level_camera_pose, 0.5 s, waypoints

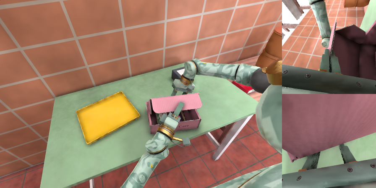R 165 587 558, -34 92 -18, -93 -36 -10, 50. L 142 456 398, 56 -26 78, -2 94 33, 2. Base. Camera 1420, -5 68 73, 100 7 0
R541647389466592482407464490050 L535614350556474578498594533002 B500500500

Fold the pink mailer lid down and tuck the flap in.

L535618350556461574498588548017
